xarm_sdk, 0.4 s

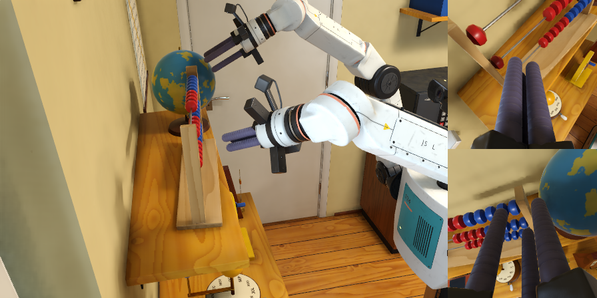R 707 -195 695, 88 -8 -47, 16 -88 44, 35. L 714 164 631, 63 -64 -44, -71 -71 0, 8. Camera 811 863 1002, -10 -87 -48, -99 15 -6
right.set_servo_cartesian([706.8, -195.5, 694.9, 136.8, -50.0, 45.9])
right.set_gripper_position(260)
left.set_servo_cartesian([713.6, 163.5, 631.4, 179.8, -63.9, -44.8])
left.set_gripper_position(59)

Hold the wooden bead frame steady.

right.set_servo_cartesian([706.7, -196.1, 717.9, 136.8, -50.0, 45.9])
left.set_servo_cartesian([713.9, 163.7, 655.0, 179.8, -63.9, -44.8])
left.set_gripper_position(0)
